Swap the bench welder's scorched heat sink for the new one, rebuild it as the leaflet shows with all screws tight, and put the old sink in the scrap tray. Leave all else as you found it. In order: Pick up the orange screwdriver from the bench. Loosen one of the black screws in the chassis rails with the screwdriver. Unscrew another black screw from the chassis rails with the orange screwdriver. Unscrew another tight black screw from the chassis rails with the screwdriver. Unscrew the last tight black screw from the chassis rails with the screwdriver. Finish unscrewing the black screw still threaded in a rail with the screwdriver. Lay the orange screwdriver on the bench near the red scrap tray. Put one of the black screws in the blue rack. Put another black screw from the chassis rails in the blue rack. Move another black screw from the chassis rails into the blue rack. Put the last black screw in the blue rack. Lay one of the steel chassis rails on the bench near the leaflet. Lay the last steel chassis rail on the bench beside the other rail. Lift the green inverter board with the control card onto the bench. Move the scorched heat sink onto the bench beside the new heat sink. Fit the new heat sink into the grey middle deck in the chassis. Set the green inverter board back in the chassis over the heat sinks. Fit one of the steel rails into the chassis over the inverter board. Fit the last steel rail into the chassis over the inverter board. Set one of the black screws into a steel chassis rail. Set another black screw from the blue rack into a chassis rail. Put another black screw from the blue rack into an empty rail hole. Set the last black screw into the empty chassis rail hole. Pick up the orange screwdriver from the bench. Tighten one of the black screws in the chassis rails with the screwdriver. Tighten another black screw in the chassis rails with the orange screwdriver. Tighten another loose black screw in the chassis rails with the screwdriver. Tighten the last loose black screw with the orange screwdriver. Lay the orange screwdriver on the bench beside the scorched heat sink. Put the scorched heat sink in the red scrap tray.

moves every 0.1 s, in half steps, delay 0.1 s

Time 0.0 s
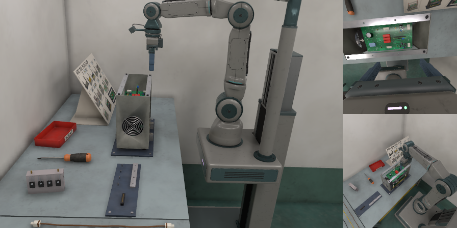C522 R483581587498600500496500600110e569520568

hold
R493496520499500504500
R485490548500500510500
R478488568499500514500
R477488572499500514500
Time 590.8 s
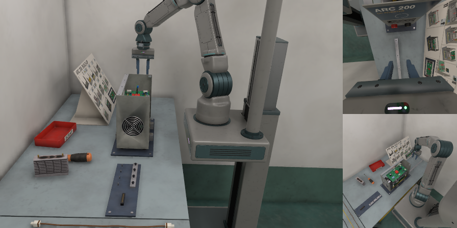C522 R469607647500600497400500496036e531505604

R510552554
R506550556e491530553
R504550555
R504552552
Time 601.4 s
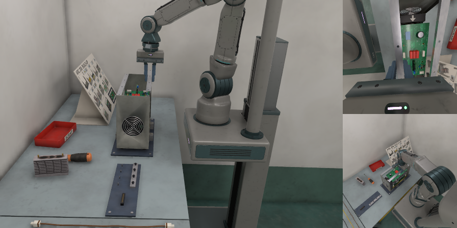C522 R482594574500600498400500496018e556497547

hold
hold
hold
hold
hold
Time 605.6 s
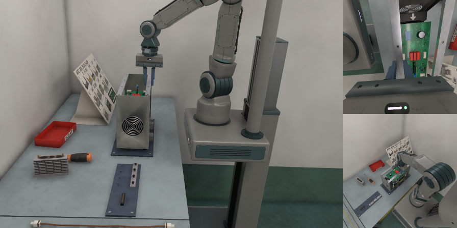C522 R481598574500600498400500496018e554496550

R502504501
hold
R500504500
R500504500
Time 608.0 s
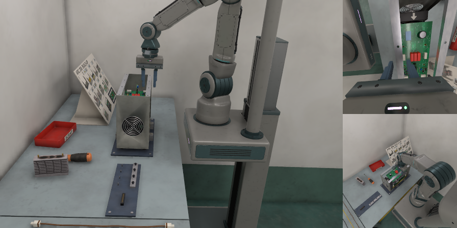C522 R481598574500600497400500496036e554496550

R500472500e511506478
R500474500500502500500
R497480490500512500500
R495486479500522500500
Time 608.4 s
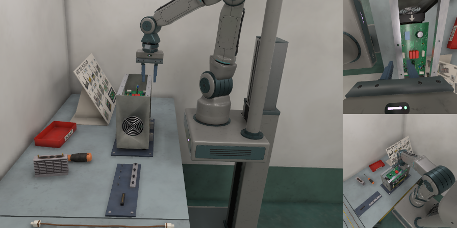C522 R481593573500600497400500500036e556497546

R494488474501528498500
R496488472500528500500
R496490472500528500500
R497490470500530500500e503506472
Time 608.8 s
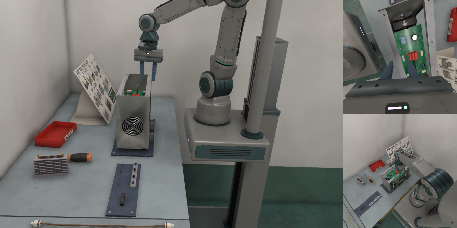C522 R480590567499600498403500523036e558498542

R496488472500530500500
R496486472500528500503
R495490469498530499500
R493494465498532499497e502510474
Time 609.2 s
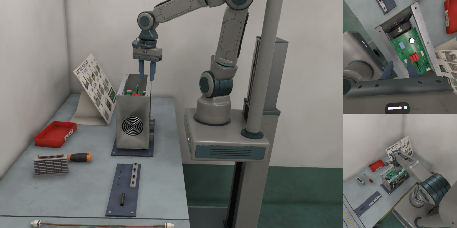C522 R479588561499600498409500542039e559500537

R494496464500532500500
R494498464500532500500
R494498464500532500500
R495498466500534500496e502514464
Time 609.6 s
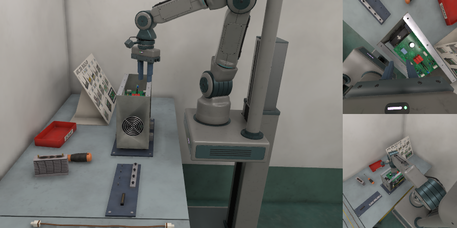C522 R478587553499600499423500563033e559503530

R496498462499534502500
R497500460499532502500
R497500463500532500500e501520461
R497498463500532500497
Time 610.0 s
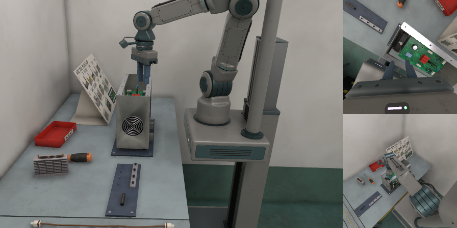C522 R477587543498600499444499583026e559507522

R497498460498532499507
R498498462498534499500e501526461
R496498465500534500500
R494498464500532500497
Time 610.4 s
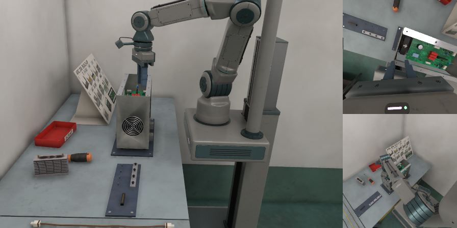C522 R477587535498600500466500594026e560512513

R493500465500532500500
R490502466500532500496e496526462
R492502464499532502500
R493500465499530502500
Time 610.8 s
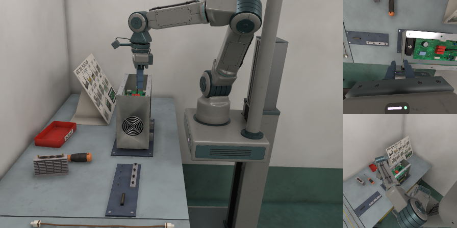C522 R475587528498600500487500599022e559518506

R495498479500520500500
hold
hold
hold
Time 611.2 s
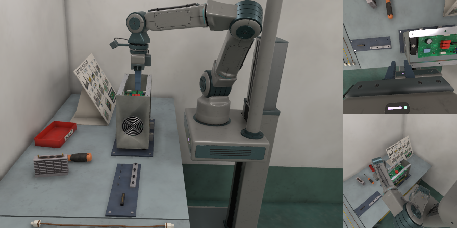C522 R474587525498600500496499600022e559520503

R500500500
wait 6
R501514471e505514486
R503528442
R502532432500500500500
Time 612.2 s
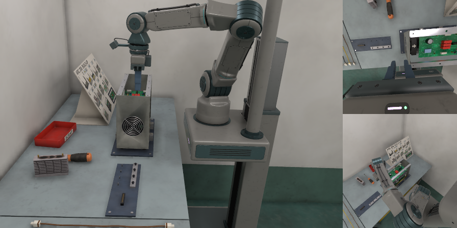C522 R475590519498600500496499600022e560522501

R504534441e509524477
R505546459
R503560475
R499570484e491524479
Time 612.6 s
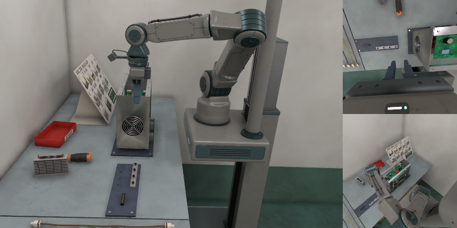C522 R475600509498600500496500600022e561527496

R497572483
R500572480
R500568483e488528476
R500564490
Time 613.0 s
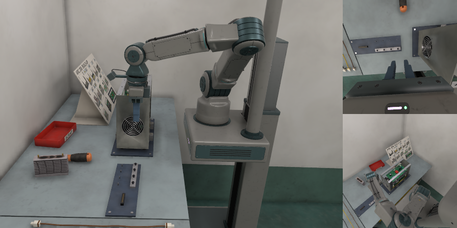C522 R475614506498600500496500600022e558533491

R500562497
R500560500
R500560500
R501560498e484530481
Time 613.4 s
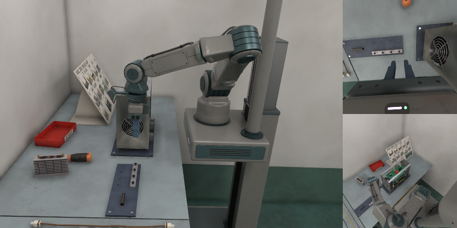C522 R475629505498600500496500600022e554538487

R501558498
R500558500
R497558500
R497550500
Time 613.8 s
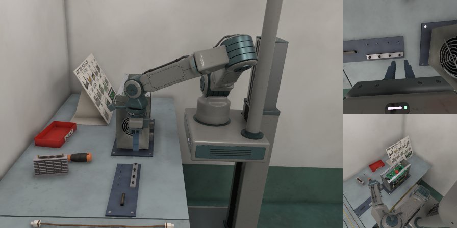C522 R475641505498600500496500600022e550544483

R498540499
R500532500
R500528500
R502516501
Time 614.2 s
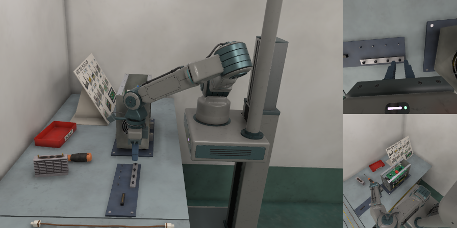C522 R475650504498600500496500600022e548548481

hold
R500500500
R500500500
hold
hold
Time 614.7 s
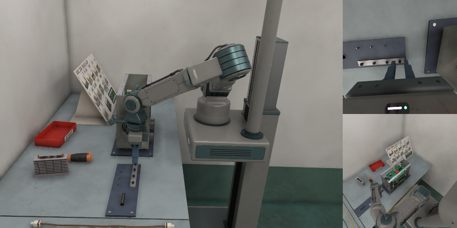C522 R475651504498600500496500600022e548549481

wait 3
R500504500
R500510500
R500514500
R502512501
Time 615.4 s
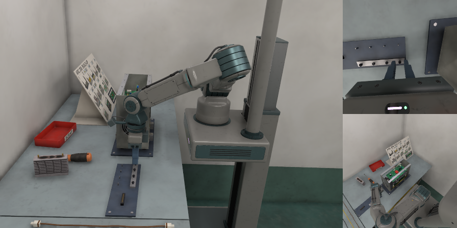C522 R475653504498600500496500600022e547550481

R502512501
R502512501
hold
hold
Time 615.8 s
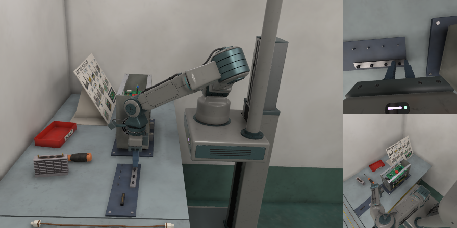C522 R475655504498600500496500600022e546551480

hold
R500500500500500500497
hold
R500500500500500500497
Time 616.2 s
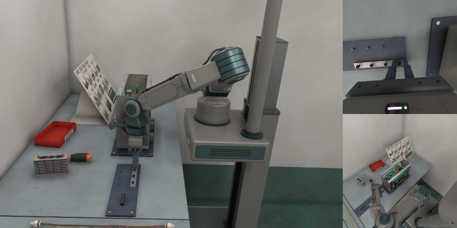C522 R475655504498600500496500600019e546551480

hold
R500500500500500500497
hold
R499500502500500500497
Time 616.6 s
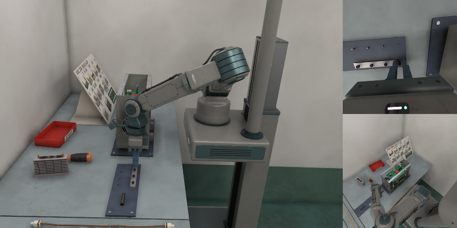C522 R475655504498600500496500600010e546551480

hold
R502500501500500500497
hold
hold
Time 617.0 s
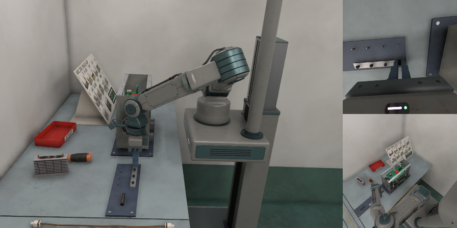C522 R475655505498600500496500600008e546551480

R500500500
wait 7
R500498500
R500496500
R500494500
R500492500
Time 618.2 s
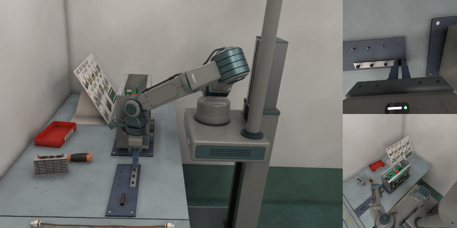C522 R475654504498600500496500600008e547551480

R500488500
R500486500
R500484500
R500484500
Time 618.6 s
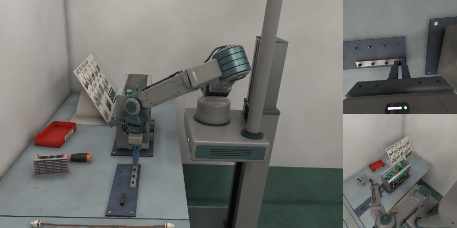C522 R475651504498600500496500600008e548549481

R502490501
hold
hold
hold
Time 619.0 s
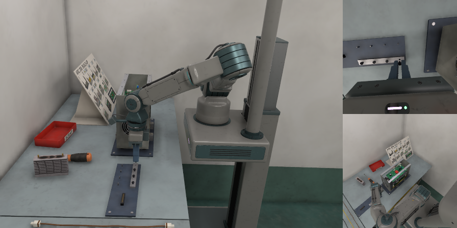C522 R475650504498600500496500600008e548548482

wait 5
R499482502e506496502
R499466504
R501460508
R500462510
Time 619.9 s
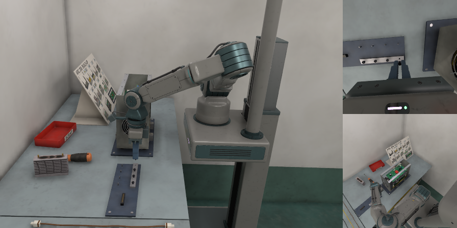C522 R475645505498600500496500600008e550545483

R499462509
R500460510
R500448510
R500438510
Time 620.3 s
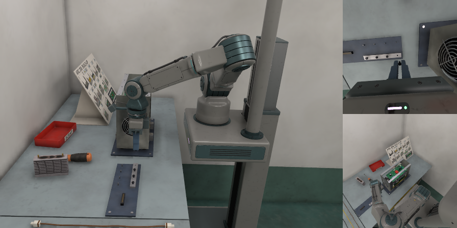C522 R475636507498600500496500600008e552540486

R501432506e521472518
R503434502
R505436504
R502436507
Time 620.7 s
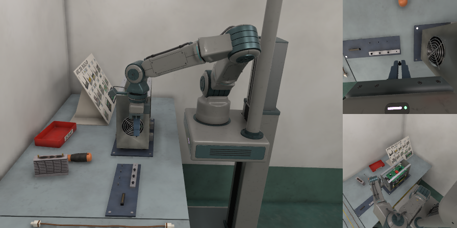C522 R476622508497600500496500600008e557533491

R500436507e513480517
R498438506
R499436504
R502434507
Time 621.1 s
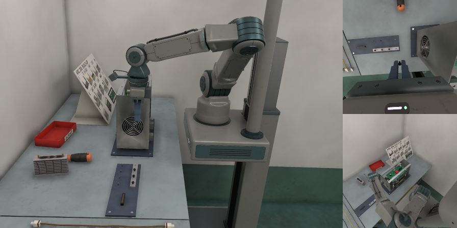C522 R476608510497600500496500600008e560528495

R507442520e513482519
R511452535
R513456544
R511456545
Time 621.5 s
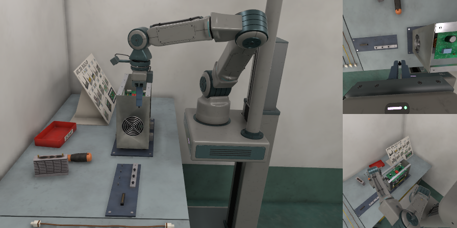C522 R477596515497600500496500600008e563524500

R511458543e507484518
R510462540
R510482540
R506502542
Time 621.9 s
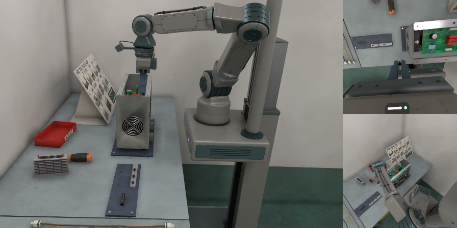C522 R480587525497600500496500600008e565520504

R506510539e494494505
R507510538
R509508539
R509508539
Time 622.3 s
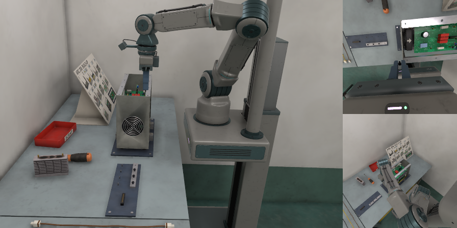C522 R482589534498600500496500600008e564518506

R505508524
R502510507e497504498
R502510501
R502508501
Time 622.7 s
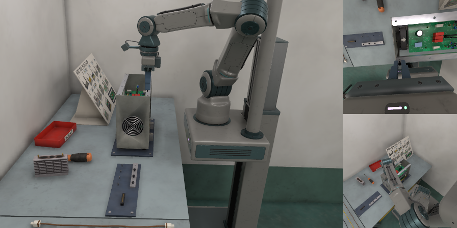C522 R482591537498600500496500600008e563518506

R502504501
R500502500
hold
hold
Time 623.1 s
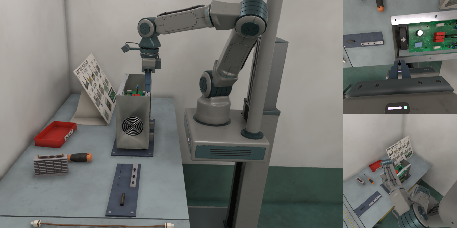C522 R483592537498600500496500600008e563518506

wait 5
R502502501500500500497
R500504503
R502504501
R500504500
R500504500
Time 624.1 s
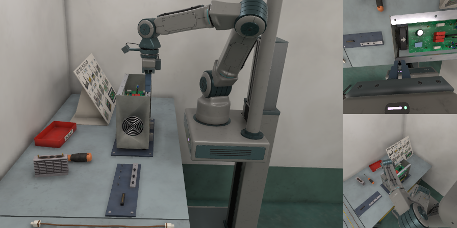C522 R483593537498600500496500600008e563518506

R500504500
R500504500
R500504500
R500504500
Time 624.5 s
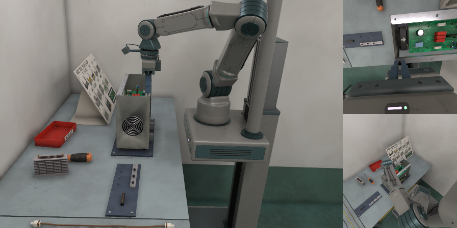C522 R483594537498600500496500600008e563518506

hold
hold
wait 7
R501502498
R501504498
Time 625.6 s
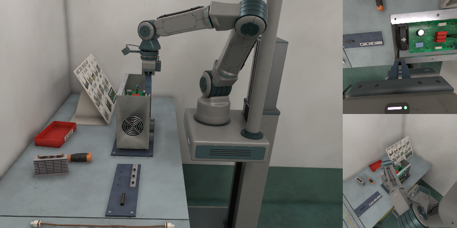C522 R483594537498600500496500600008e563518506

hold
R502504501
hold
hold
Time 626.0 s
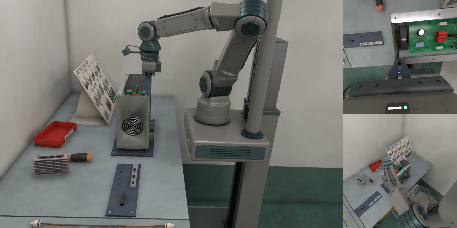C522 R483595537498600500496500600008e563518506

R500502500
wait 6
R501502498
hold
R500502497
hold
hold
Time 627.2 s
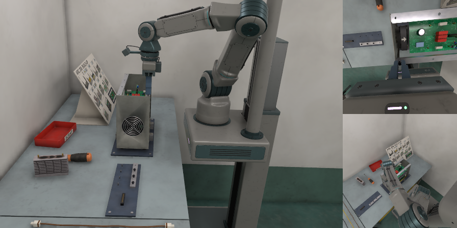C522 R483595537498600500496499600008e563518506

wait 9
R498502499
hold
hold
hold
hold
hold
hold
hold
hold
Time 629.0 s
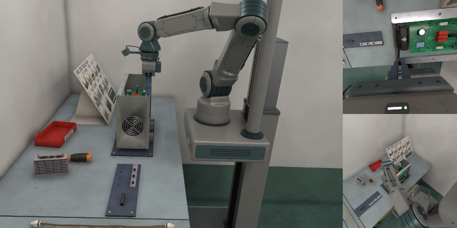C522 R483595536498600500496500600008e563518506

hold
R498500499
hold
hold
R498500499
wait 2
